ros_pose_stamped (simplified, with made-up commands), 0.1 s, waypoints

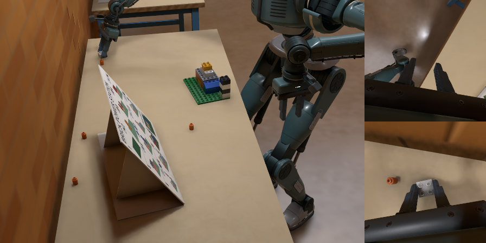R 505 -617 22, 43 -5 -90, -10 -99 0, 31. L 371 379 167, 0 0 -100, 95 -31 0, 39. Base. Camera 1271 1176 977, -45 -69 -58, -82 57 -4
right_pose: {position: {x: 0.5046, y: -0.6168, z: 0.0223}, orientation: {x: 0.974, y: -0.051, z: 0.220, w: 0.013}}
right_gripper: {position: 0.0313}
left_pose: {position: {x: 0.3715, y: 0.3793, z: 0.1674}, orientation: {x: -0.809, y: -0.588, z: 0.002, w: 0.001}}
left_gripper: {position: 0.0395}
base: {forward: 0.0000, left: 0.0000, turn_left: 0.000}

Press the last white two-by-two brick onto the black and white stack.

right_pose: {position: {x: 0.5042, y: -0.6167, z: 0.0224}, orientation: {x: 0.974, y: -0.050, z: 0.220, w: 0.013}}
right_gripper: {position: 0.0225}
left_pose: {position: {x: 0.3715, y: 0.3793, z: 0.1674}, orientation: {x: -0.811, y: -0.586, z: 0.003, w: 0.001}}
base: {forward: -0.0006, left: 0.0000, turn_left: 0.000}
